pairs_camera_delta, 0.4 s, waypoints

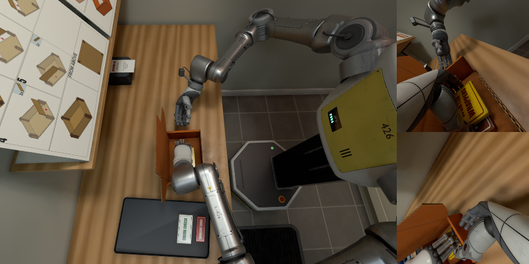R -64 -43 766, -2 99 -12, -55 9 83, 47, tips 13 19 134, 25 82 136, 6 82 136, -11 83 132. L -59 113 787, -12 33 94, 9 94 -32, 87, tips 10 1 134, 25 -102 136, 7 -102 135, -11 -103 131. Base. Camera 814, 3 -34 -94

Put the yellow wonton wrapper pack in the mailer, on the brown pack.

R: position x=+0 y=+0 z=+0 grip=+1 thumb thumb_x=+0 thumb_y=+0 thumb_z=+0 index index_x=+0 index_y=+0 index_z=+0 middle middle_x=+0 middle_y=+0 middle_z=+0 | L: position x=+0 y=+1 z=+2 rotation rx=+0.0 ry=-0.2 rz=+0.1 grip=+8 thumb thumb_x=+0 thumb_y=+4 thumb_z=+0 index index_x=+0 index_y=-5 index_z=+0 middle middle_x=+0 middle_y=-5 middle_z=+0 ring ring_x=+0 ring_y=-4 ring_z=+0 | base forward=+0 left=+0 turn_left=+0.0
